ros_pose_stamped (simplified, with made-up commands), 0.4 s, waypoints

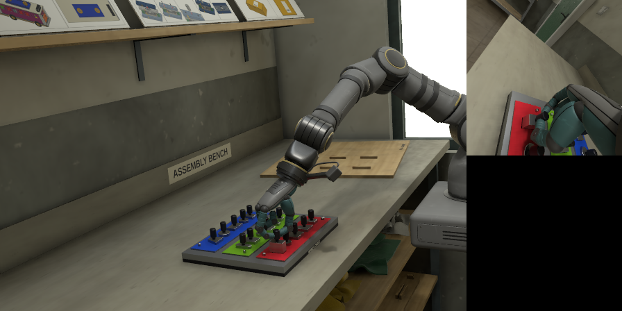R 347 506 49, 2 4 -100, 53 84 5, 3, tips 15 27 90, 15 47 92, 5 38 52. Base. Camera -134 1381 433, 52 -83 -21, -85 -51 -10
pose: {position: {x: 0.3471, y: 0.5056, z: 0.0490}, orientation: {x: 0.278, y: 0.960, z: 0.024, w: 0.003}}
gripper: {position: 0.0035}
thumb: {thumb_x: 0.0148, thumb_y: 0.0266, thumb_z: 0.0901}
index: {index_x: 0.0154, index_y: 0.0474, index_z: 0.0917}
middle: {middle_x: 0.0053, middle_y: 0.0380, middle_z: 0.0523}
base: {forward: 0.0000, left: 0.0000, turn_left: 0.000}

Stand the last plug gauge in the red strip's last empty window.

pose: {position: {x: 0.3464, y: 0.5055, z: 0.0387}, orientation: {x: 0.275, y: 0.961, z: 0.021, w: 0.003}}
gripper: {position: 0.0000}
thumb: {thumb_x: 0.0154, thumb_y: 0.0321, thumb_z: 0.0878}
index: {index_x: 0.0165, index_y: 0.0420, index_z: 0.0889}
middle: {middle_x: 0.0053, middle_y: 0.0375, middle_z: 0.0529}
base: {forward: 0.0000, left: 0.0011, turn_left: 0.000}
